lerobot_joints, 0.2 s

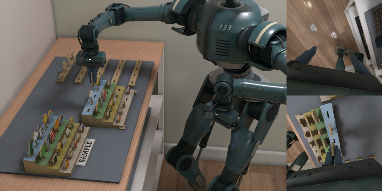R joints 79 55 -73 94 85 -99 -5, 487 -310 149, -1 0 -100, 66 -75 -1, 4. L joints 80 69 -80 124 -93 92 -126, 369 282 129, 0 0 -100, 0 -100 0, 110. Torso joints 369. Base. Camera 1393 1149 1129, -53 -66 -53, -77 64 -2
{"right_j1.pos": 79.1, "right_j2.pos": 55.2, "right_j3.pos": -72.7, "right_j4.pos": 93.6, "right_j5.pos": 84.5, "right_j6.pos": -99.1, "right_j7.pos": -4.6, "right_grip.pos": 4, "left_j1.pos": 79.9, "left_j2.pos": 69.5, "left_j3.pos": -79.9, "left_j4.pos": 123.7, "left_j5.pos": -92.6, "left_j6.pos": 92.5, "left_j7.pos": -126.2, "left_grip.pos": 100, "t1.pos": 369.4, "forward.pos": 0.0, "left.pos": 0.0, "turn_left.pos": 0.0}

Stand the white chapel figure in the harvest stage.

{"right_j1.pos": 75.1, "right_j2.pos": 55.5, "right_j3.pos": -73.7, "right_j4.pos": 93.8, "right_j5.pos": 82.2, "right_j6.pos": -94.8, "right_j7.pos": -4.9, "right_grip.pos": 0, "left_j1.pos": 79.9, "left_j2.pos": 69.5, "left_j3.pos": -79.9, "left_j4.pos": 123.7, "left_j5.pos": -92.5, "left_j6.pos": 92.5, "left_j7.pos": -126.2, "left_grip.pos": 100, "t1.pos": 369.7, "forward.pos": 0.0, "left.pos": 0.0, "turn_left.pos": 0.0}
